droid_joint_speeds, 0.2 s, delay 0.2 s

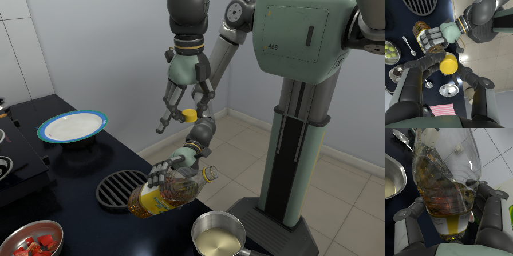R joints 17 20 -49 97 19 -21 60, 669 -4 153, 91 38 -15, 34 -51 79, 68, tips 0 -44 144, 23 41 146, 0 42 146, -23 42 147. L joints 123 -1 -120 68 -75 44 140, 591 2 352, -3 -2 -100, -96 27 3, 27, tips 0 22 144, 23 -16 146, 0 -23 145, -23 -87 141. Torso joints 824. Camera 954 376 625, -60 -61 -51, -71 70 -1

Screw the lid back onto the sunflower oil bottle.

[-0.17, 0.04, 0.22, 0.26, -0.33, -0.16, 0.66, 0.58, 0.000, 0.000, 0.000, 0.000, 0.000, 0.000, 0.000, 0.000, 0.000, 0.000, 0.000, 0.000, 0.00, 0.00, 0.00, 0.00, 0.00, 0.00, 0.00, 0.90, 0.000, 0.000, 0.000, 0.000, 0.000, 0.000, 0.000, 0.000, 0.000, 0.000, 0.000, 0.000, 0.000]
